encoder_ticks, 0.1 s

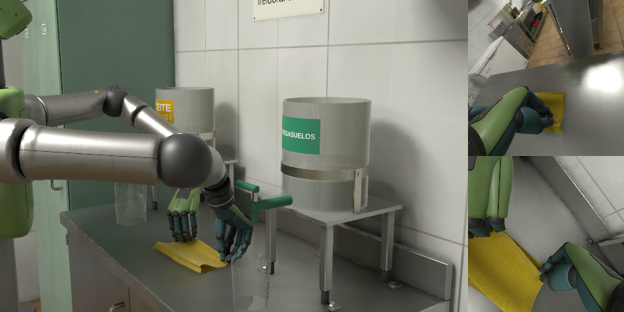R joints 88 27 -104 95 68 -61 49, 545 -51 20, -22 -15 -96, 87 42 -26, 0, tips 14 41 125, 21 50 126, 4 48 126, -12 47 122, -27 49 109. L joints 97 34 -119 92 131 -59 -87, 469 108 26, 5 8 -100, 60 80 10, 0, tips 14 -40 125, 21 -51 126, 3 -49 127, -13 -47 122, -28 -49 109. Camera 175 -1169 481, 33 93 -18, 94 -33 -1
3045,2359,863,3133,2821,1351,2601,0,14,41,125,21,50,126,4,48,126,-12,47,122,-27,49,109,3152,2430,696,3099,3533,1372,1055,0,14,-40,125,21,-51,126,3,-49,127,-13,-47,122,-28,-49,109

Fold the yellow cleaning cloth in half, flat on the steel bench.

3052,2348,852,3119,2830,1361,2599,0,17,59,117,20,40,122,4,43,123,-12,47,122,-27,49,109,3153,2430,696,3100,3533,1373,1056,0,17,-61,117,20,-39,121,5,-41,123,-13,-47,122,-28,-49,109
